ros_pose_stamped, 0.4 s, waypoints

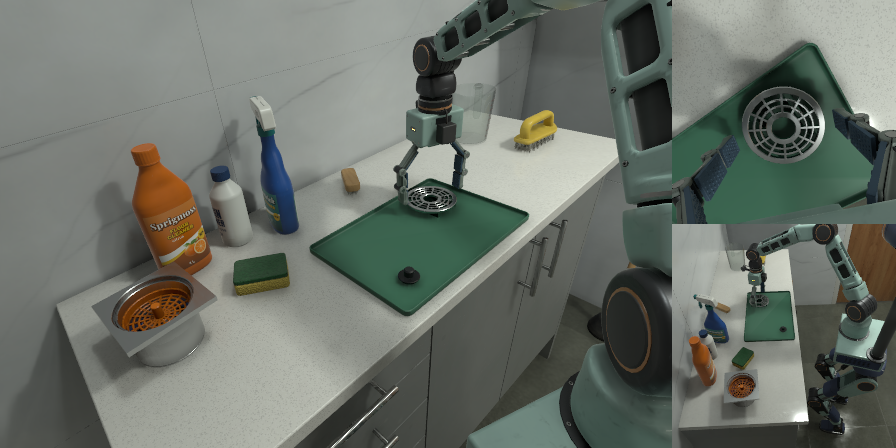R 566 -102 36, 0 1 -100, 0 -100 -1, 126. Base. Camera -78 347 474, 79 -28 -55, -38 -92 -9
pose: {position: {x: 0.5656, y: -0.1021, z: 0.0363}, orientation: {x: -1.000, y: -0.001, z: 0.002, w: 0.003}}
gripper: {position: 0.1256}
base: {forward: 0.0000, left: 0.0000, turn_left: 0.000}

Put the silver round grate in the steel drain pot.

pose: {position: {x: 0.5651, y: -0.1015, z: 0.0279}, orientation: {x: -1.000, y: -0.002, z: 0.002, w: 0.003}}
base: {forward: 0.0000, left: -0.0002, turn_left: 0.000}
